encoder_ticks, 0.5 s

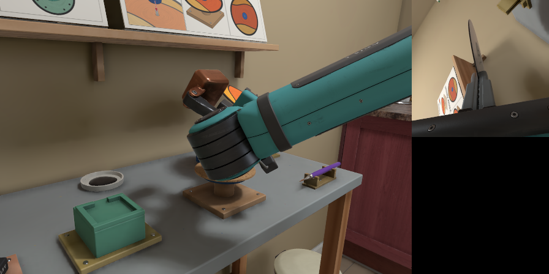R joints -48 -9 128 -92 92 61, 530 193 169, 74 -67 5, 39 37 -84, 1. Camera 38 544 265, 86 -45 -25, -46 -89 2
1496,1947,3501,997,3092,2746,1

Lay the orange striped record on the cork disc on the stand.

1383,1900,3578,982,3043,2568,0
